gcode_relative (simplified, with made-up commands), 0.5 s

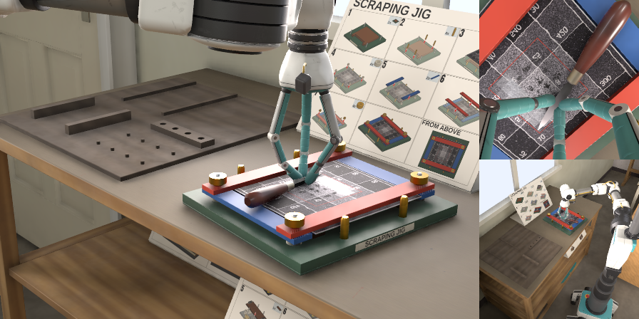R 477 -481 50, -3 0 -100, 12 99 -1, 5, tips 0 -12 199, 2 5 198, -7 5 198. Base. Camera -528 -984 508, 79 49 -36, 52 -85 0

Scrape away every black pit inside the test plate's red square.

G91 G1 X5.3 Y21.7 Z-0.4 A-0.1 B-0.1 C11.2 S0.0
M100 (base) 0.3 -0.2 0.1
